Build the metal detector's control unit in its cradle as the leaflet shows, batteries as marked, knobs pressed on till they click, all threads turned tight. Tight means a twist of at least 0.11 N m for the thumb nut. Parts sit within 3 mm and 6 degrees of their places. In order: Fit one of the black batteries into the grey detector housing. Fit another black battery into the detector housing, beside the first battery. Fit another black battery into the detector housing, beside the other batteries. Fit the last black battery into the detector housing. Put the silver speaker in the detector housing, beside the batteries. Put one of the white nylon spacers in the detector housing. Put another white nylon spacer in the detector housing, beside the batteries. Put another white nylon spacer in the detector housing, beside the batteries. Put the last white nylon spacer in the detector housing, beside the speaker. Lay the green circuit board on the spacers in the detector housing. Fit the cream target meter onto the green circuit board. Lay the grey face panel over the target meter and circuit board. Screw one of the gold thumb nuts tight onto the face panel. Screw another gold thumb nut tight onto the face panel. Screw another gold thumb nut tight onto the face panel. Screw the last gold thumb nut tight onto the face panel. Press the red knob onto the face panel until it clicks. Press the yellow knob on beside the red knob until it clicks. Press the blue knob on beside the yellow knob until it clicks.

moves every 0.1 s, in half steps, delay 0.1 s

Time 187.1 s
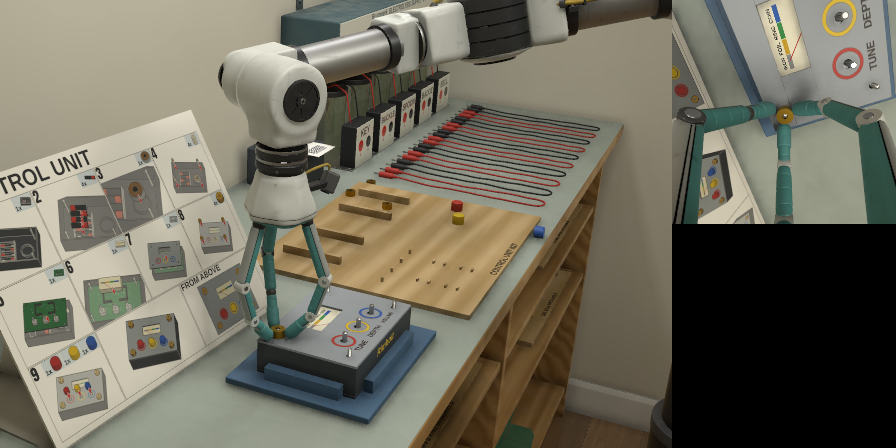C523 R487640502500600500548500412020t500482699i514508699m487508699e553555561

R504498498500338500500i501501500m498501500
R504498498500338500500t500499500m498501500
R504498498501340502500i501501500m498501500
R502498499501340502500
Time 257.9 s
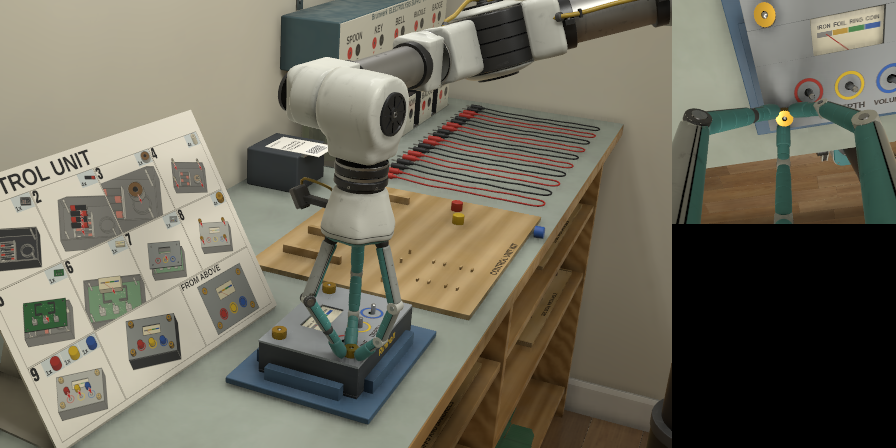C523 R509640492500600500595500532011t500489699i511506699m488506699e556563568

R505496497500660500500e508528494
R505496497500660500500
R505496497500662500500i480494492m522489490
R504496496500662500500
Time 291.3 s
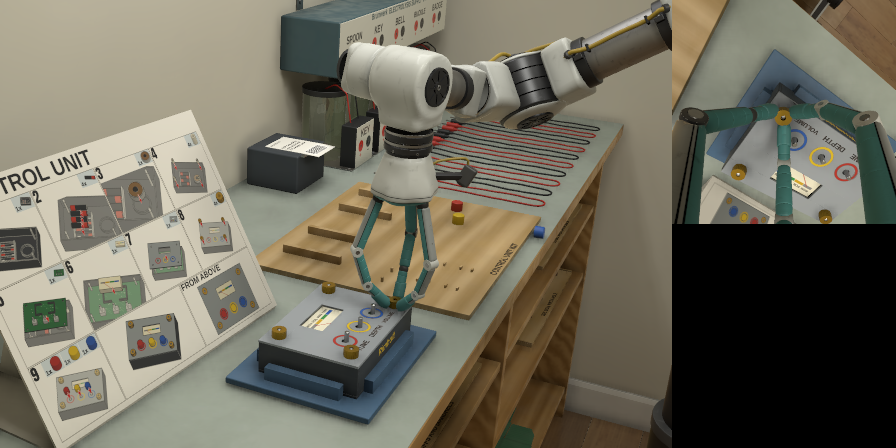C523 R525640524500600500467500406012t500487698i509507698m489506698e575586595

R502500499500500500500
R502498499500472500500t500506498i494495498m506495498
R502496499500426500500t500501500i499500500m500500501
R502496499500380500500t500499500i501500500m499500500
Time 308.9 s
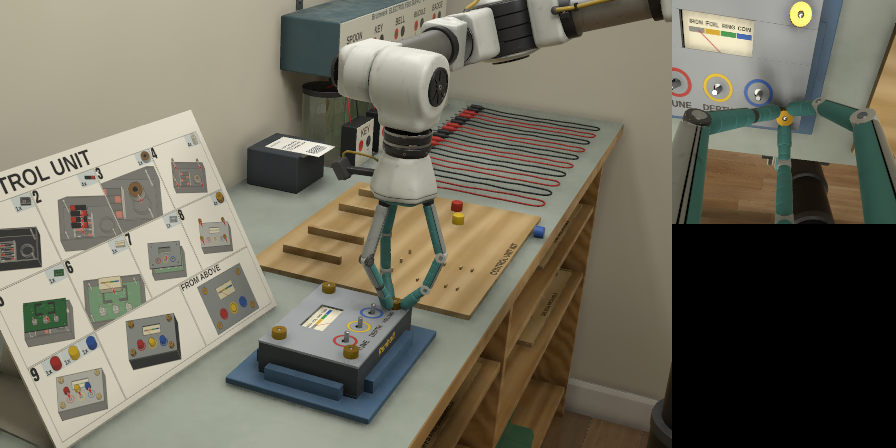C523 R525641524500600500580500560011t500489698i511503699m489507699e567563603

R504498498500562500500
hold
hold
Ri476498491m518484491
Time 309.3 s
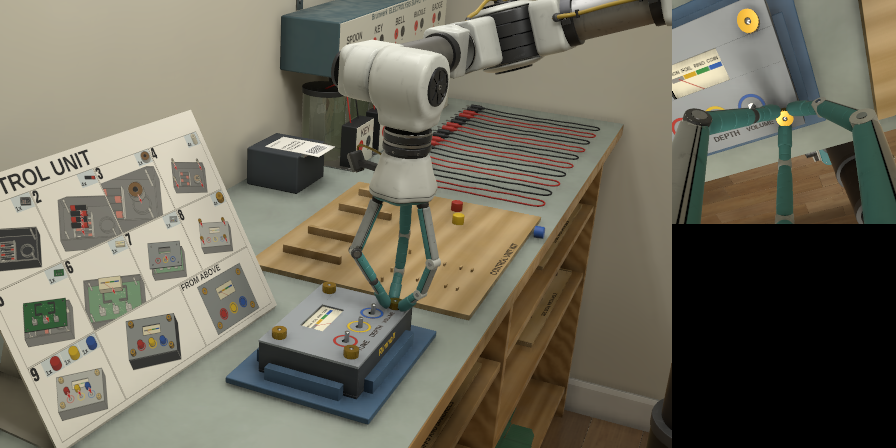C523 R525641524500600500596500527011t500490698i511503699m489508699e568567602

hold
R504498496500506500500t500521492i469494487m525479487
R504498496500520500500t500522491i467493486m527478485
R504498496500532500500i466493485
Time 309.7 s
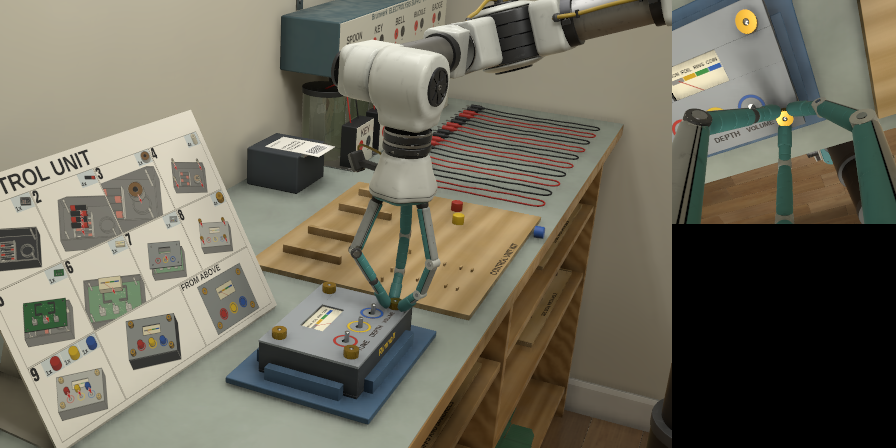C523 R524641524499600500597501525010t500490698i511503699m489508699e568567602

R504498496500540500500
R504498496500542500500
R504498496500544500500i466495485m527477485
R504498496500544500500
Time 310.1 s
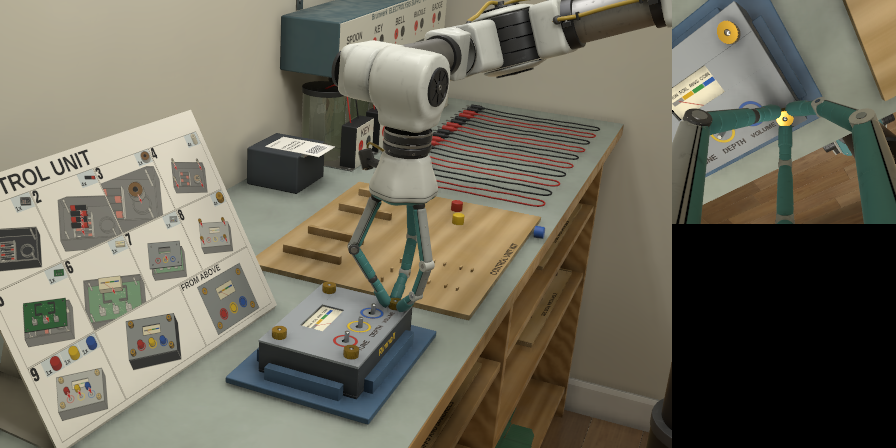C523 R525641524499600500600501500010t500490698i511502699m489508699e569569602

R504498496500544500500i465496485m526475485
R504498496500542500500
R504498496499542498500i464497485m525473484
R504498496499538498500
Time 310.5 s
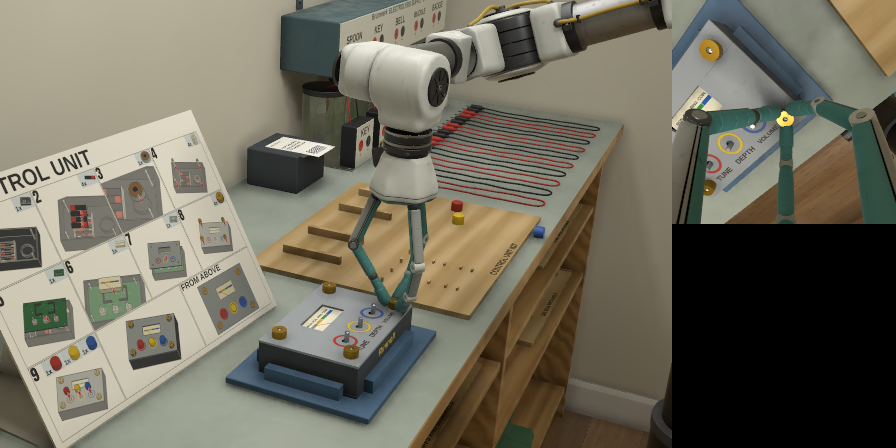C523 R525641525499600500598501480010t500490698i511502699m490509699e569570602

R504498494500530500500i464499485
R504498494500522500500m524472484
R504496494500518500500
R504498494500516500500i464500485m524471484
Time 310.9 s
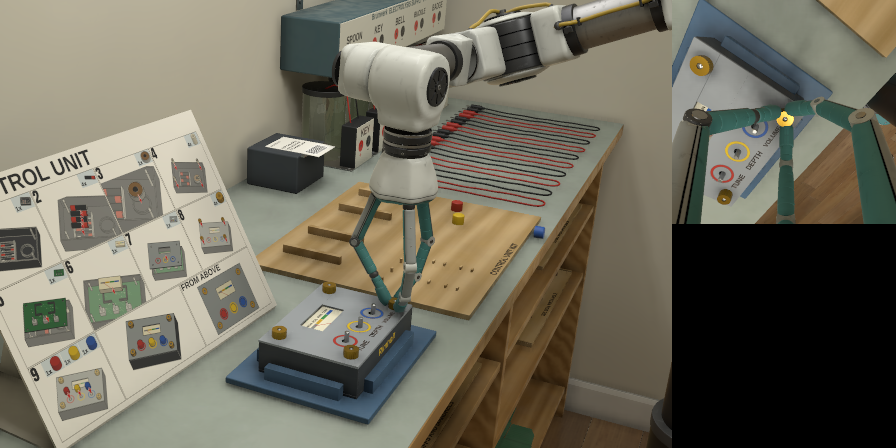C523 R525641525500600500593500464010t500490698i510502699m490509699e569571601

R504498494500516500500
R501498497500500500500i464501486m523470484
hold
Ri464502486m523469484
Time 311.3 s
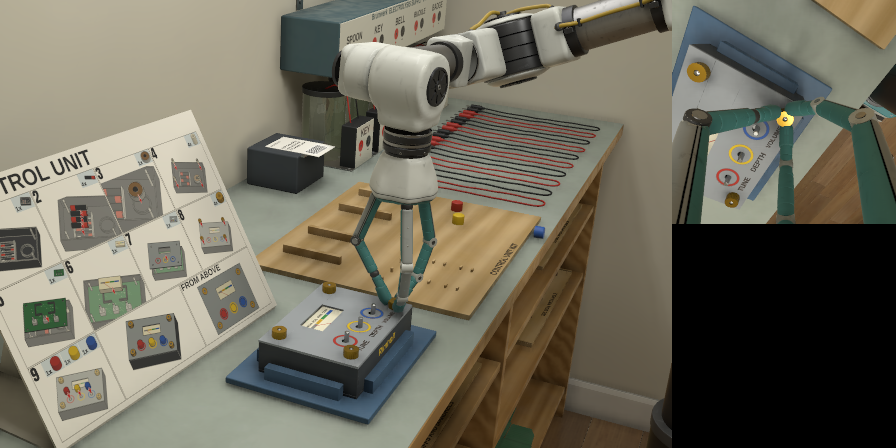C523 R525641525500600500591500459010t500490698i510502699m489509699e570572601

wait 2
Rt501520492i466499486m525472484
Rt500510497i483501495m512487494
Rt500499500i500501500m500500501
Ri501501500m499500500
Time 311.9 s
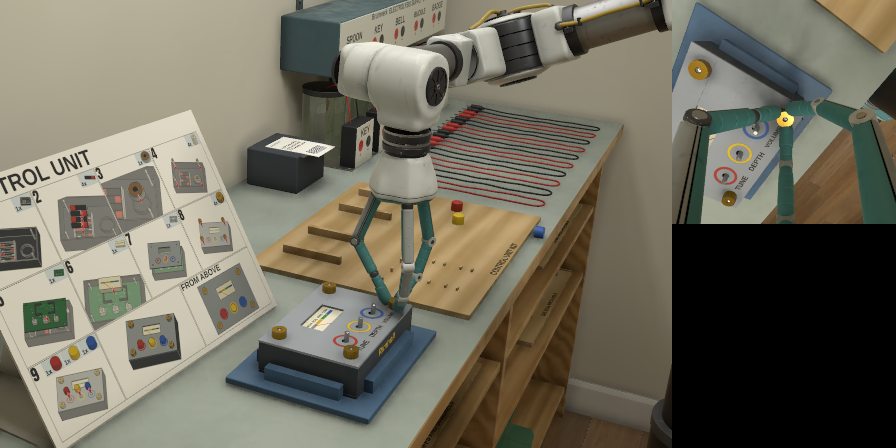C523 R525641525500600500592500461011t500490698i511502699m489510699e570572601

R503498496t500498500i501501500m498500500
Rt500499500i500502500m498500500
Rt500497500i501502500m497501500
Rt500494500i505506500m495501500
Rt500494501i505507500
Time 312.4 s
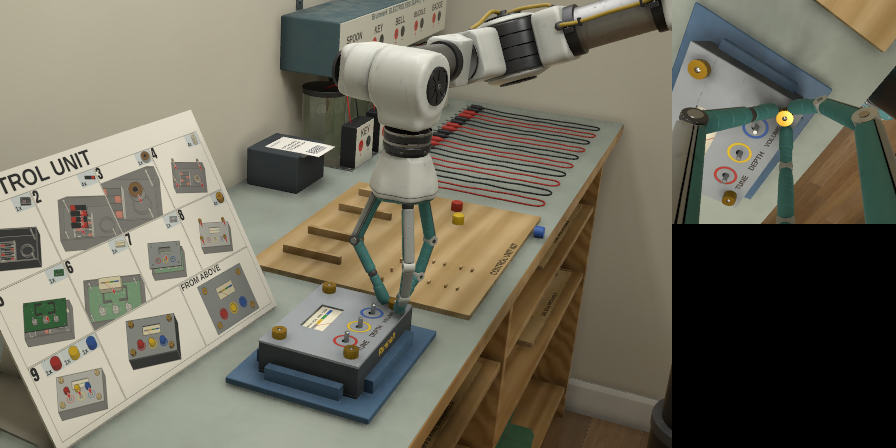C523 R525640525500600500592500460018t500486698i514504699m486511699e570572601

Ri503505500m497500500
Ri500501500
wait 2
R501482502
R504460507t500499500i501501500m499500500
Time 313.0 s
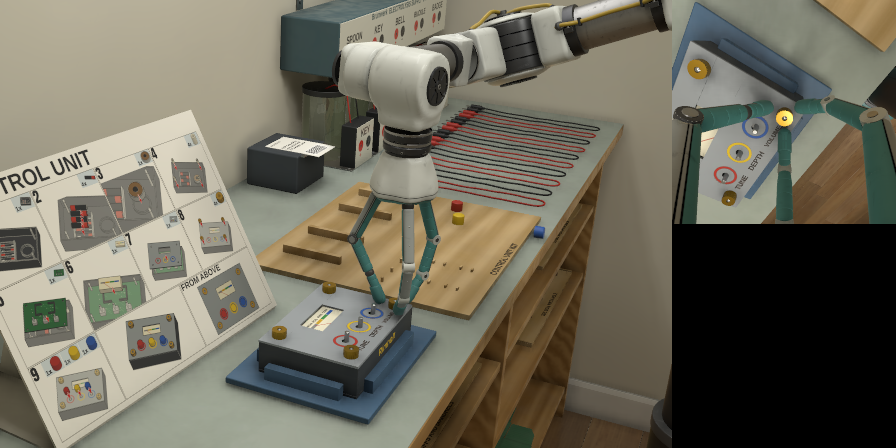C523 R525640525500600500592500460027t500481699i517510699m482511699e570572601

R513446538500504500500t500496500i503502500m498500500
R528450582500510500500
R539462623500516500500t500498500
R547474648500518500500
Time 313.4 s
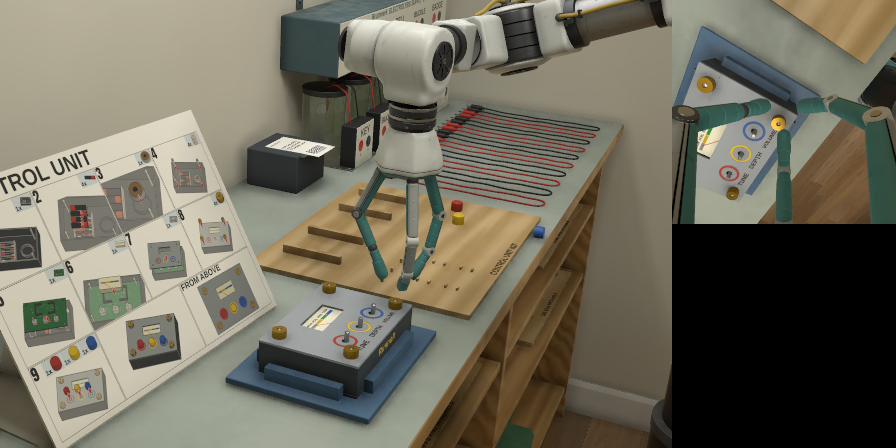C523 R528633535499600500590500456033t500477699i520511699m480511699e574568611

R551482656502518499500
R551488656502518499500
R551494656502518499500
R551496656502518499500
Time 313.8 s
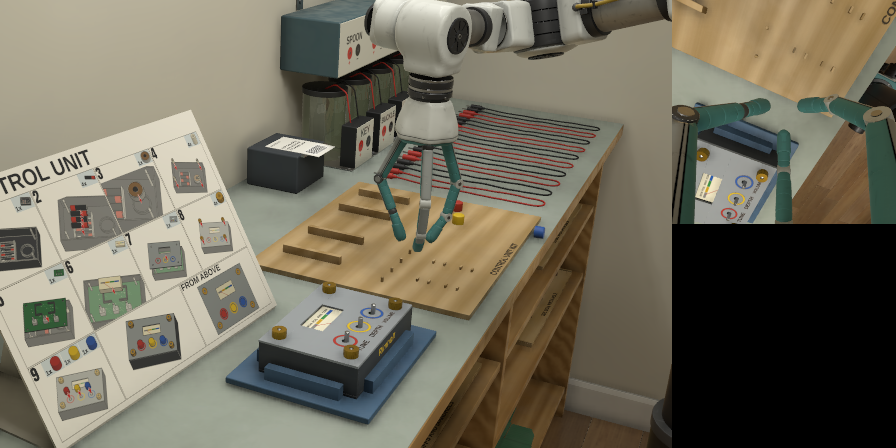C523 R535631558499600500586501449033t500477699i520511699m480511699e586566626

R551500656502518499500
R551502656502518499500
R551506656501518497500
R551508656499518498500
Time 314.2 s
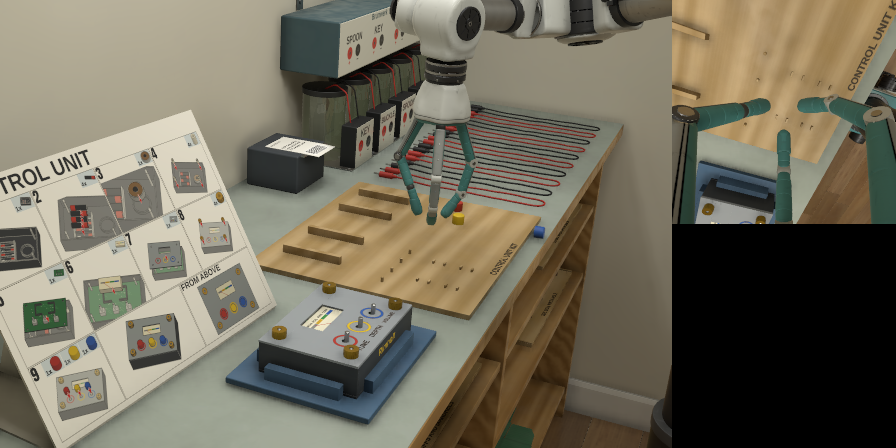C523 R543631583499600500580500440033t500477699i520511699m480511699e606563641

R549512657500520500500
R549514657500520500500
R549518657502518499500
R549520657502518499500
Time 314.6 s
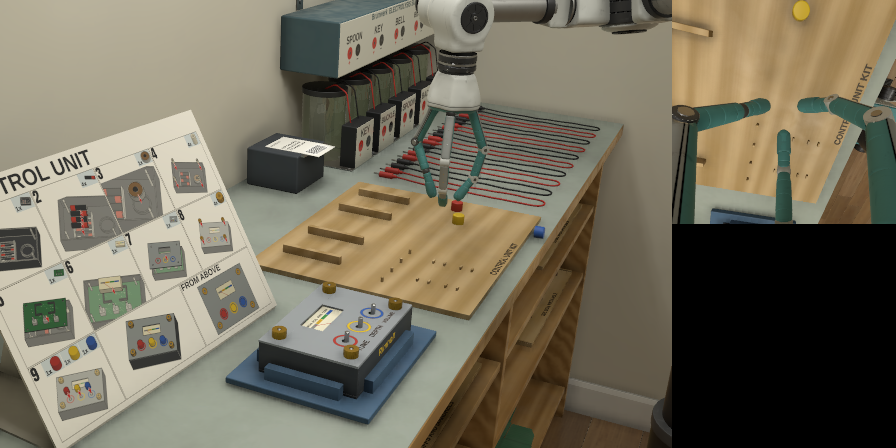C523 R551633609500600499573500432033t500477699i520511699m480511699e627559650

R550522654502518499500
R549524652503518501500
R545522634503516501500
R537518609503512501500
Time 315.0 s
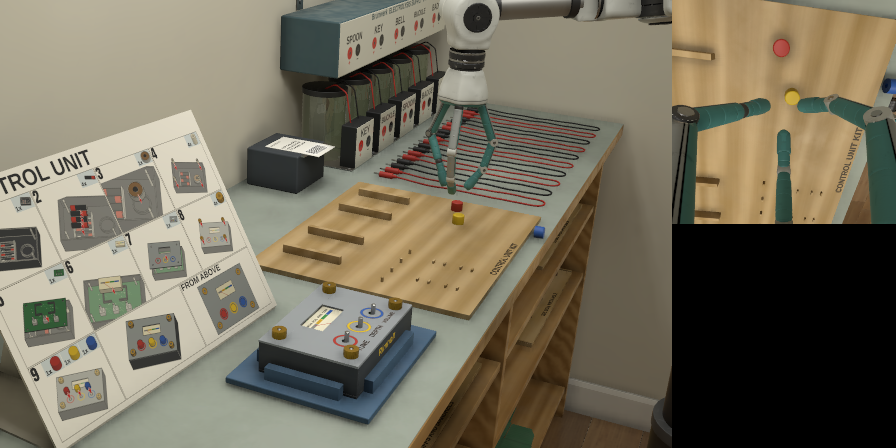C523 R558637634500600500566500425033t500477699i520511699m480511699e643555653

R524512571
R512506537500504500500
R504500513
hold
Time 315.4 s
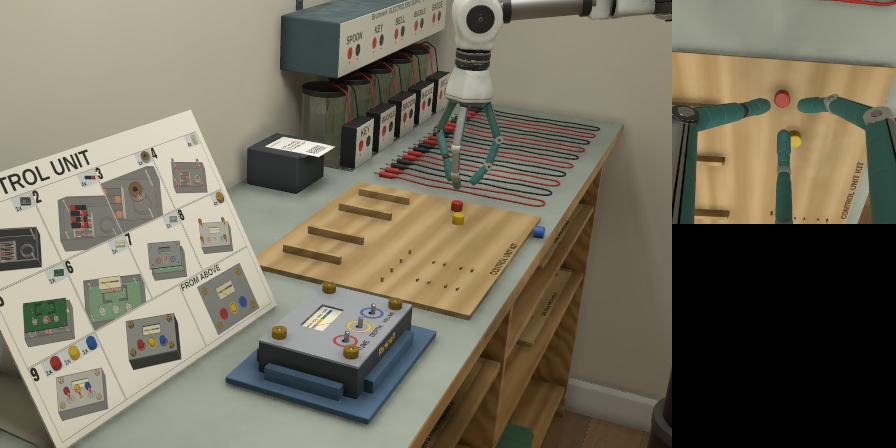C523 R562640646500600500563500422033t500477699i520511699m480511699e650553654

hold
hold
R501522497
R499546498
R499564498
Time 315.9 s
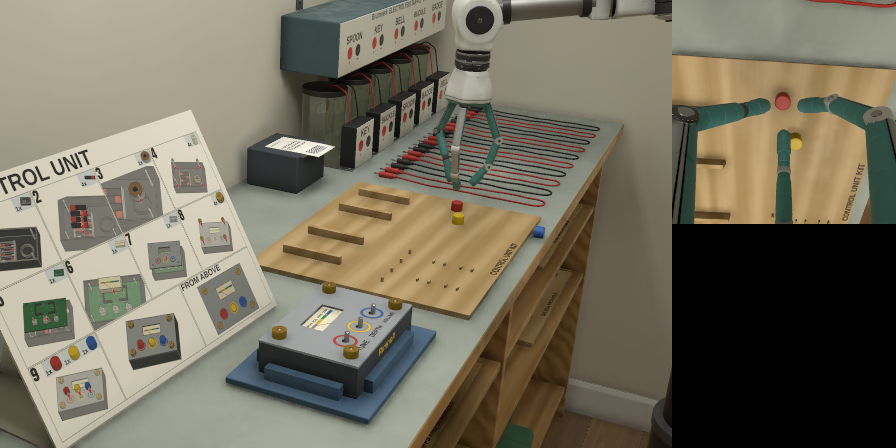C523 R562641647500600500563500422033t500477699i520511699m480511699e650553654

R499562498e494516496
R500542500503500501500
hold
R501506497
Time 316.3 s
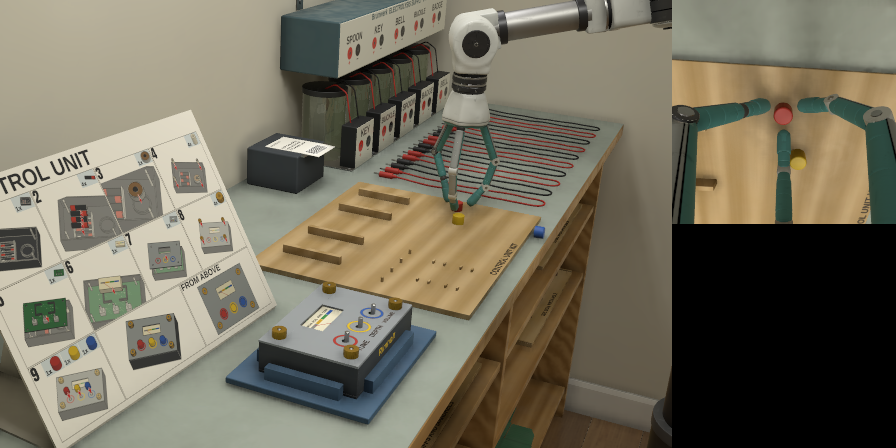C523 R562651647500600500563500422033t500477699i520511699m480511699e648556653

Rt500503500i498499500m502499500
Rt500505500i496498500m504498500
Rt500505500m504498500
Rt500505500i496498500m504498500
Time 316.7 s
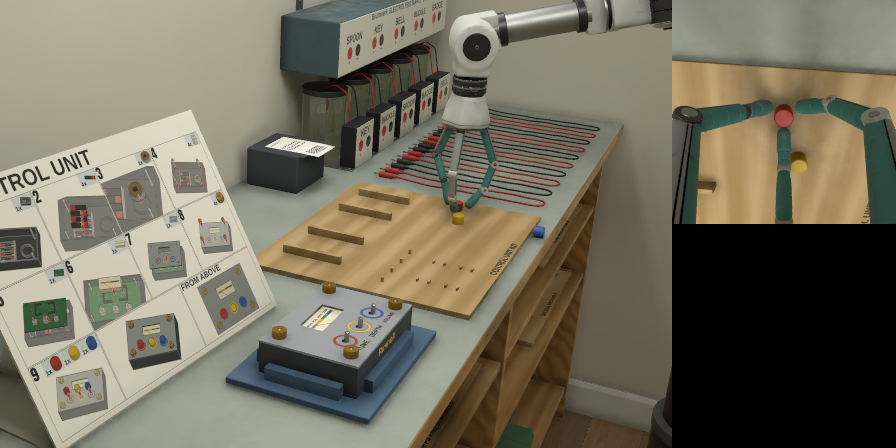C523 R562651647500600501563501422026t500481699i517510699m483510699e648556653

Rt500505500i496498500m504498500
Rt500505500i496498500m504498500
Rt500501500i496498500m504497500
Rt500503499i497498499m504497499
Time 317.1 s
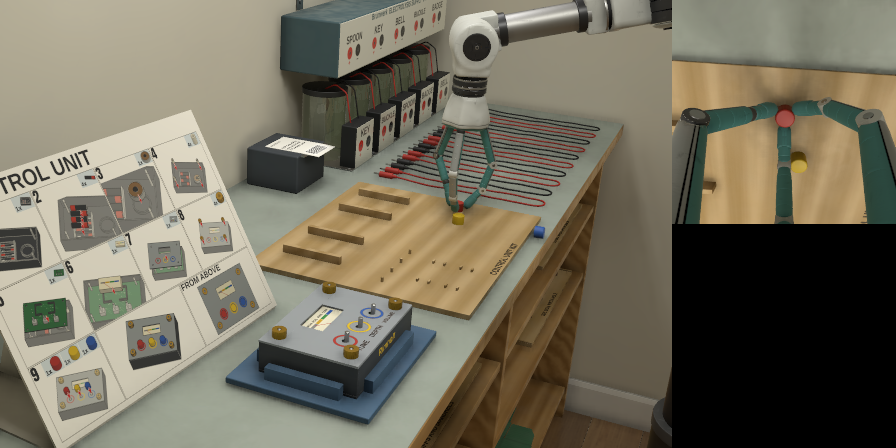C523 R562651647500600501563501422018t500486700i514508700m486508700e648556653

Rt500507497i492495496m509495496
Rt500512496i487492495m514492494
hold
hold
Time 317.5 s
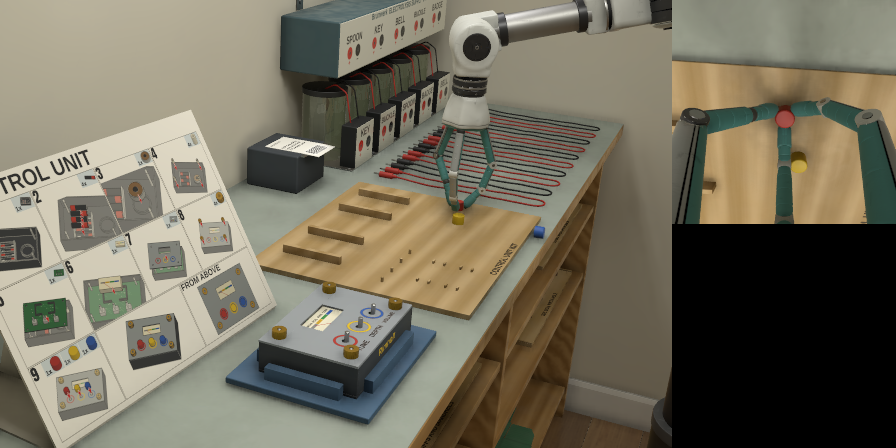C523 R562651647500600501563501422015t500487699i513507699m488508699e648556653

R497472490
R494450479
R479436439
R464440397
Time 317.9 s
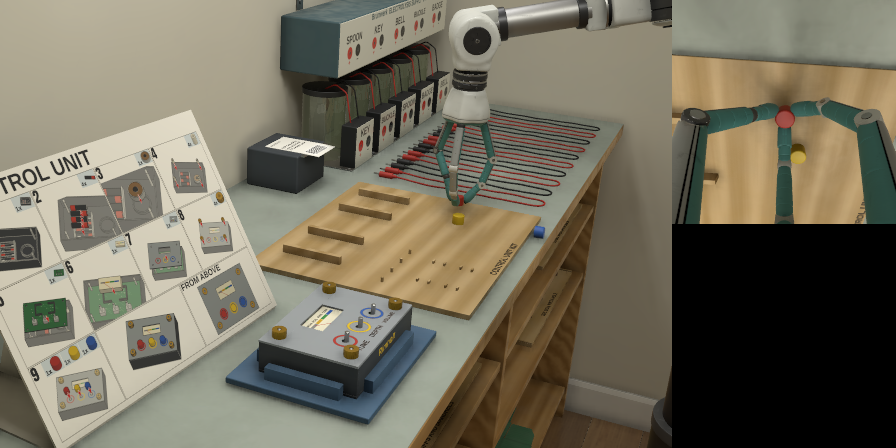C523 R561647646500600501563501422015t500487699i513507699m488508699e648555653

R451450361
R444458347
R443464341t500509497i487494495m513491495
R445470340e397524478
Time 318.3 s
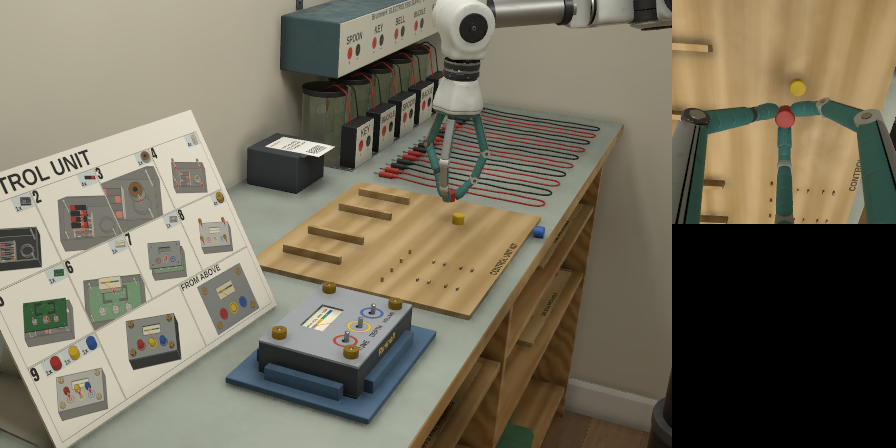C523 R554640625500600501563501422015t500487699i513507699m488508699e639557653

R444472338
R444474338
R442476339
R444478338
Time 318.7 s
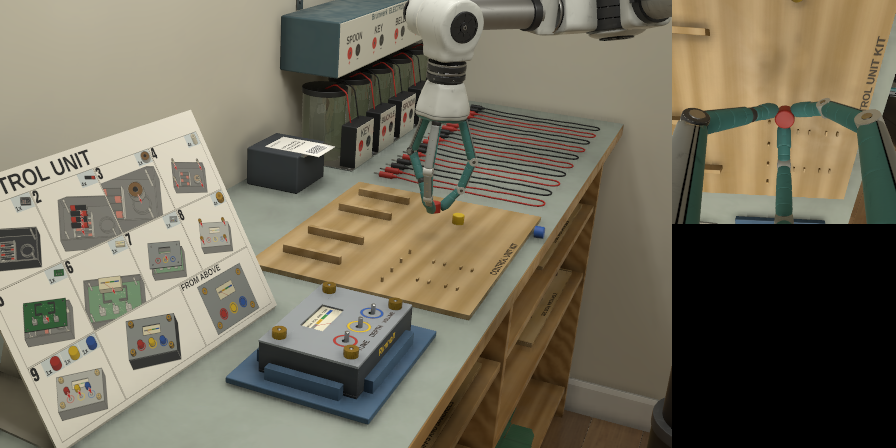C523 R543635596500600501563501422015t500487699i512507699m487507699e616562646

R444480338498500501500
R442482339
R442484339
R443486336
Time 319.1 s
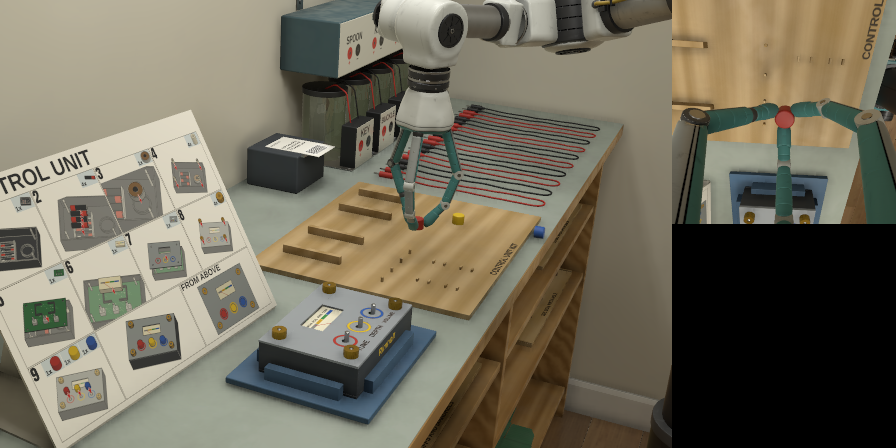C523 R535633574500600500563500422015t500487699i512507699m487507699e600566637

R443488336
R443492336
R444494338
R444494338
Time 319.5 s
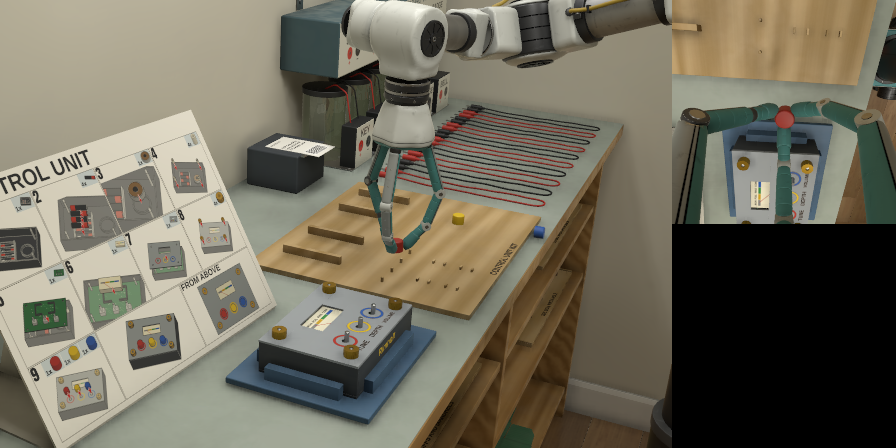C523 R525631548500600500563500422015t500487699i512507699m487507699e581568620

R444496338
R443498336
R444502338
R446502343
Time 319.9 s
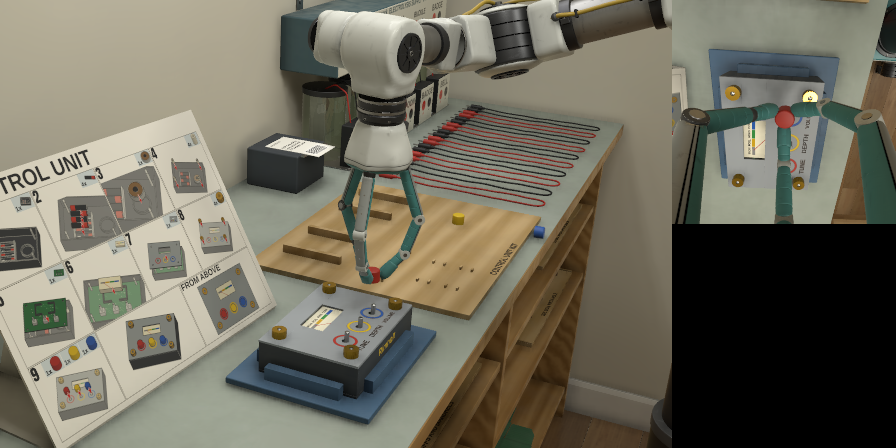C523 R515631522500600500563500422015t500487699i512507699m487507699e566568598

R454502369
R467502398
R480502438
R491500469
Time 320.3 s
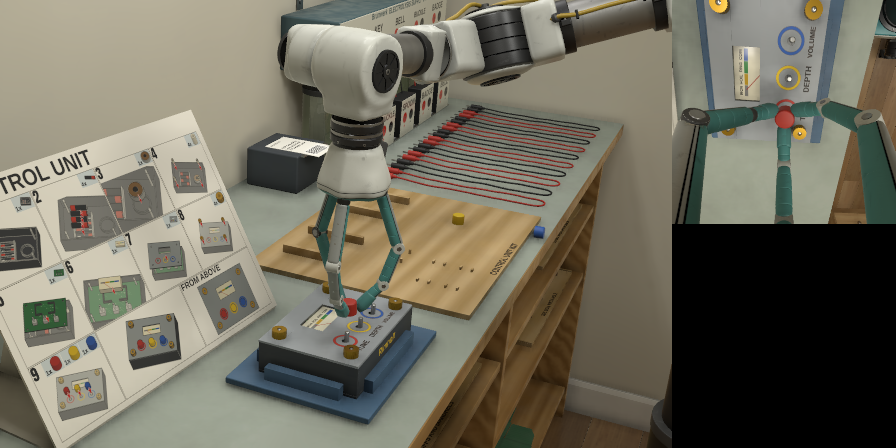C523 R508632501500600501563500422015t500487699i512507699m487507699e558566576

hold
hold
hold
hold
hold
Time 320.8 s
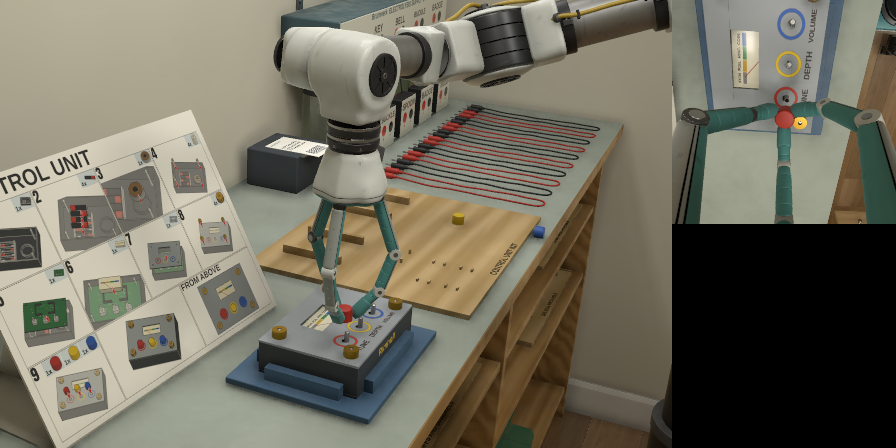C523 R507632499500600500563500422015t500487699i512507699m487507699e557565573

R503498501
hold
hold
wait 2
R506516504i489493496m514492494
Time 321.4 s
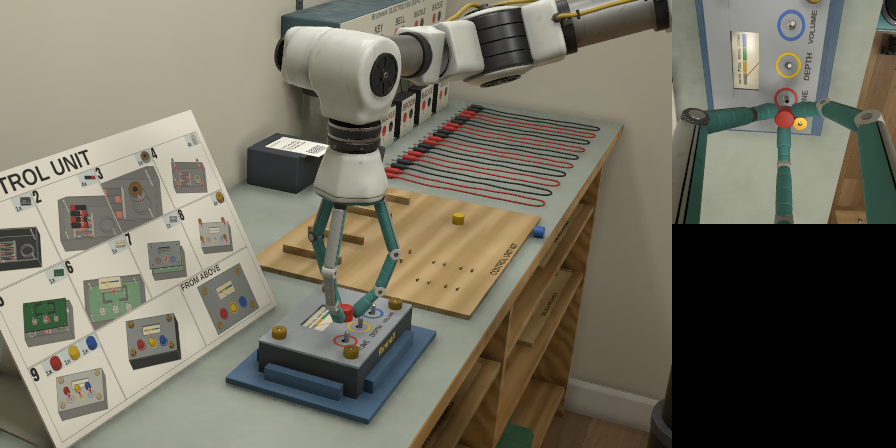C523 R507632499500600500563500422015t500487699i512507699m487507699e557566573

R510532511
R510532511
hold
hold
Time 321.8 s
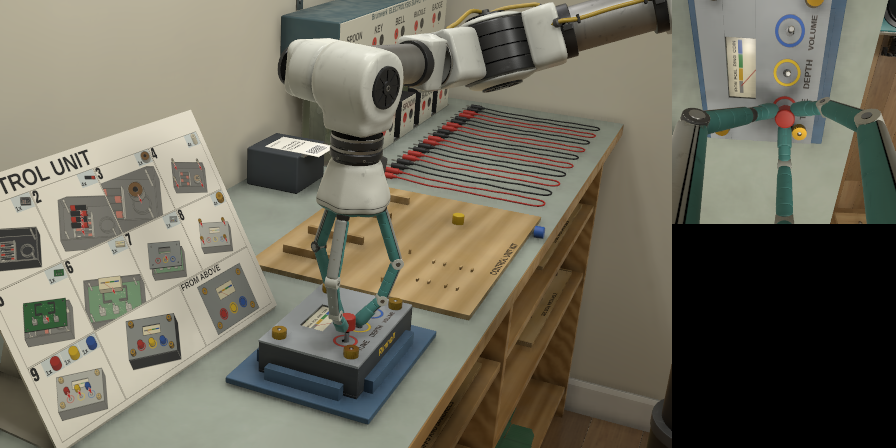C523 R508636501500600500563500422015t500487699i513507699m488508699e558568574

hold
Ri487494495m512491495
hold
R501500497
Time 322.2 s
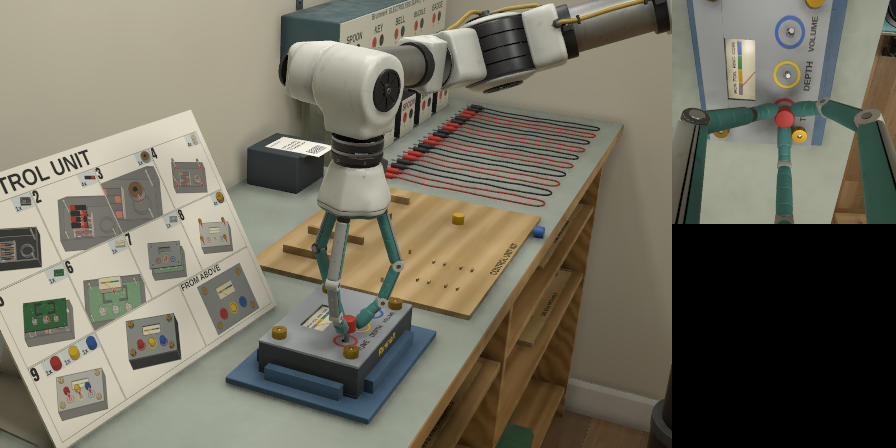C523 R508636501500600500563500422015t500487699i512507699m487507699e559568575

R501504497
R501508497
R502510499
R502512499
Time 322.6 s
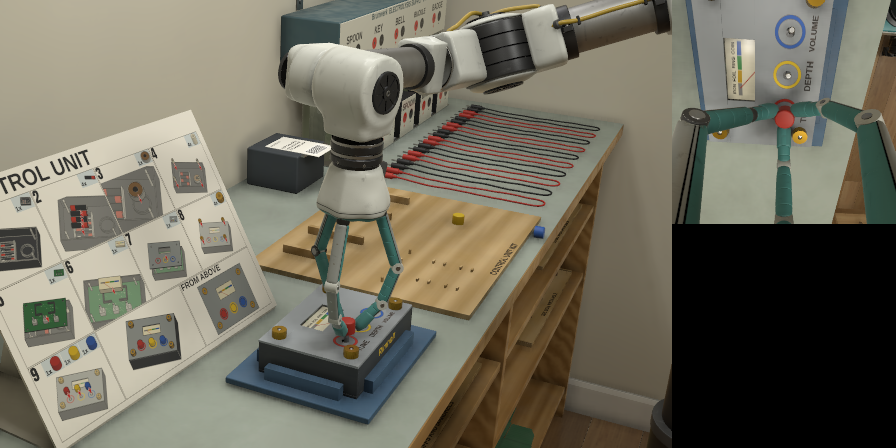C523 R508637501500600500563500422015t500487699i512507699m487507699e559568575

R502512499
R501510497
hold
hold
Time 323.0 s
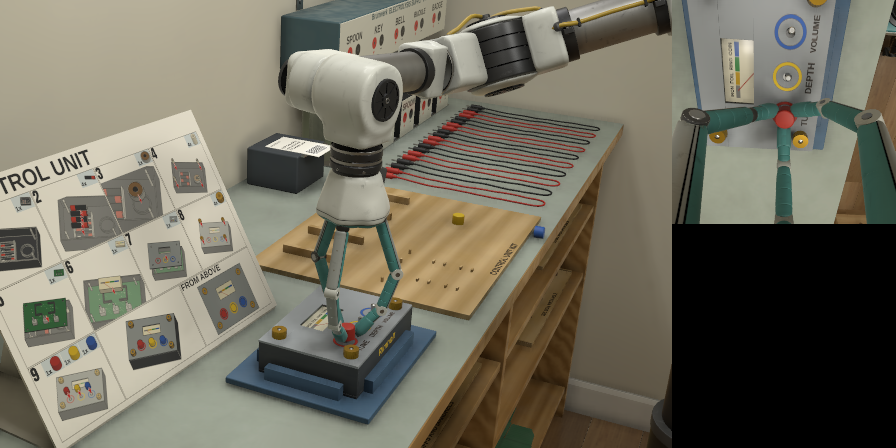C523 R508639501500600500563500422015t500487699i512507699m487507699e559569575

hold
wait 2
R503500496
hold
hold
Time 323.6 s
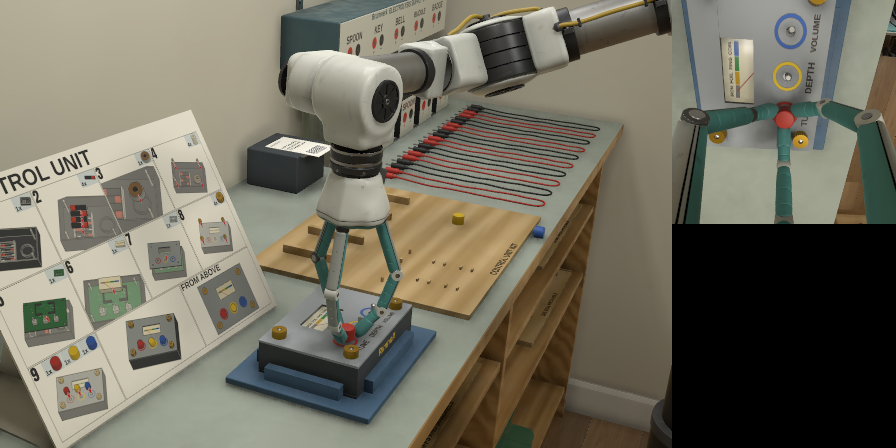C523 R508639501500600500563500422015t500487699i512507699m487507699e559569574

Rt500505498i494497498m507496497
Rt500501500i500500501m501500500
Rt500499500i501501500m499500500
Rt500498500i501501500m499500500
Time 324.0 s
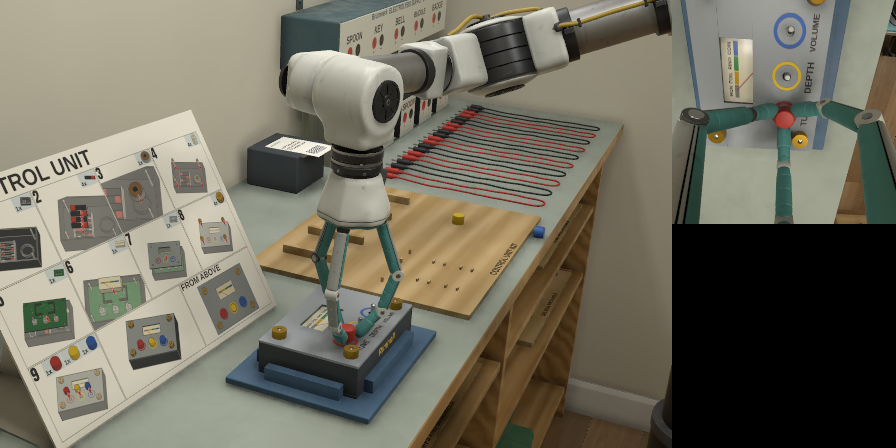C523 R508639501500600500563500422016t500487699i513508699m486508699e559569574

Rt500498500i502501499m498501500
Rt500497500m498501500
hold
Rt500497500i501501501m499501500
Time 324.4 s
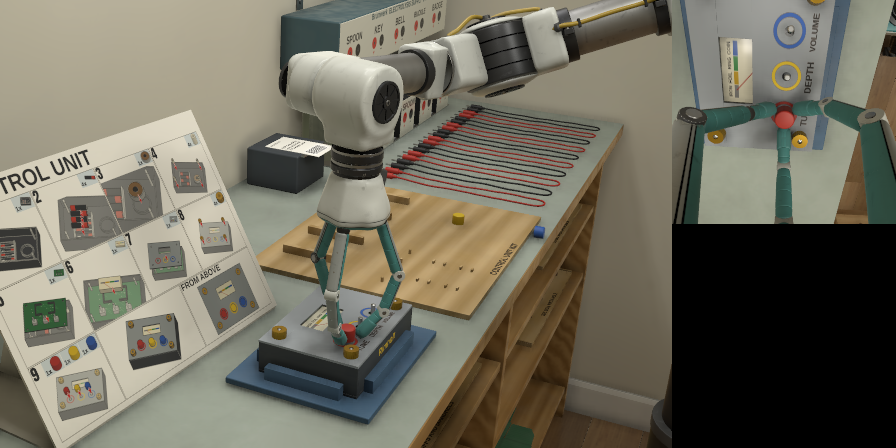C523 R508640501500600500563500422022t500483699i515509698m484509699e559569574

Ri502501501
R502496499
R501488497
R501478497
R501472497
R501476497
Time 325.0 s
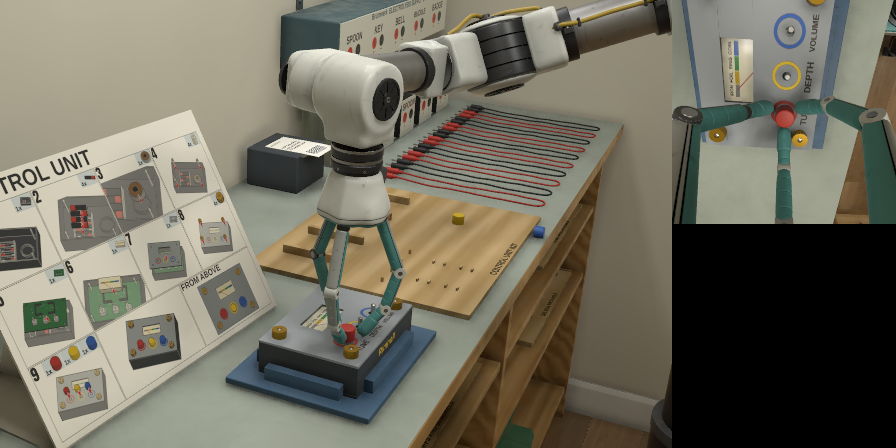C523 R508638501500600500563500422026t500481699i517510699m483510699e559569574

R499482498
hold
hold
hold
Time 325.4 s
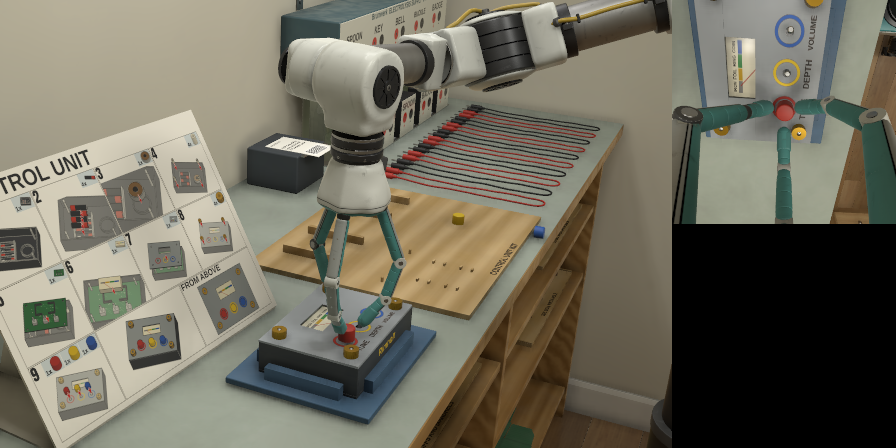C523 R508635501500600500563500422026t500481699i517510699m483510699e558567574

Rt500504500i496497500m504498500
R502500499
Rt500504500i496498500m504498500
Rt500504500i496498500m504498500
